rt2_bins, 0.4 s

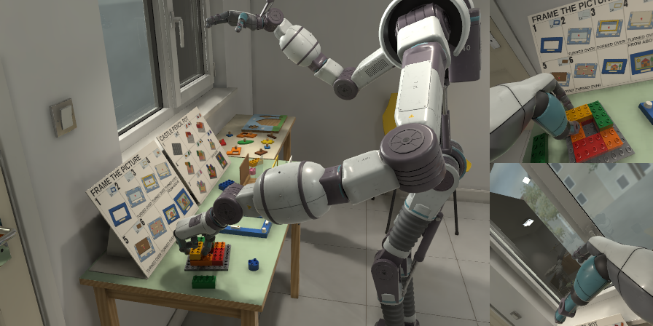R 822 -79 1348, 7 98 -21, 98 -3 19, 119, tips 21 -14 152, 30 130 154, 6 130 155. L 512 680 792, 17 -27 -95, -90 -43 -4, 16, tips 22 -32 153, 23 -82 155, 9 -55 79. Camera -134 1556 1510, 44 -81 -38, -89 -46 -3

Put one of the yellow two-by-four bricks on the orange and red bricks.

0 128 128 128 128 128 128 0 128 128 128 128 128 128 128 128 128 126 125 148 126 131 126 202 128 134 128 127 122 128 128 128 133
